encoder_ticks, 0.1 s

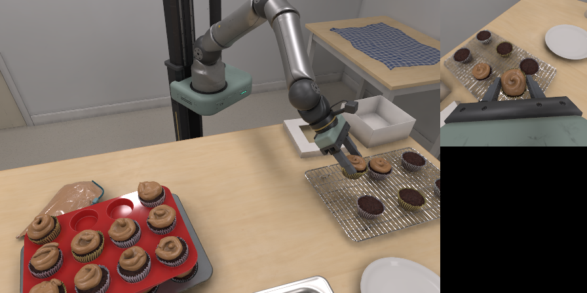R joints -4 46 -37 80 82 45 95, 769 -157 121, 70 18 -69, 25 -97 0, 54. Torso joints 517. Base. Camera 964 -832 689, -55 54 -64, 70 71 -1
2006,2576,1625,2956,2986,2563,3125,54,517,0,0,2048

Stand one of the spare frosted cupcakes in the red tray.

2008,2564,1617,2949,2966,2576,3145,54,517,0,0,2048
